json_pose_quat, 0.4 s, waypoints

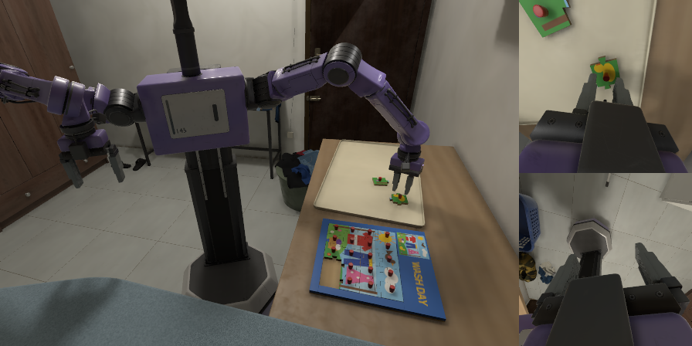R 381 -248 295, 0 0 -100, 0 -100 0, 94. L 291 675 54, 0 0 -100, 74 67 0, 30. Base. Camera 1068 89 649, -86 9 -50, 15 99 -7
{"right": {"position": [0.381, -0.248, 0.295], "rotation": [0.000, -1.000, 0.001, 0.000], "gripper": 0.094}, "left": {"position": [0.291, 0.675, 0.054], "rotation": [0.000, 0.407, 0.914, 0.000], "gripper": 0.030}, "base": [0.000, 0.000, 0.000]}

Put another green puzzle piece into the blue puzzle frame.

{"left": {"position": [0.293, 0.676, 0.027], "rotation": [-0.001, 0.404, 0.915, 0.001]}}
